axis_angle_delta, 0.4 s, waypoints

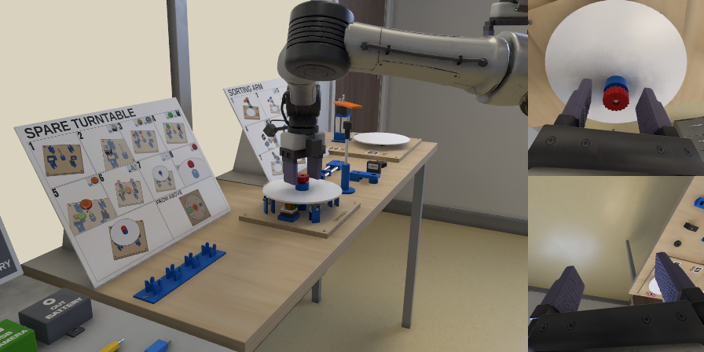R 532 101 1175, 0 0 -100, 0 100 0, 94. L 307 620 894, 0 0 -100, 64 -77 0, 60. Base. Camera -776 643 1217, 96 6 -29, 6 -100 -1

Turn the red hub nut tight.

left position: -1.7 0.0 6.7; rotation: 0.30 0.26 -0.92 0.1
base: 0.0 0.0 0.0
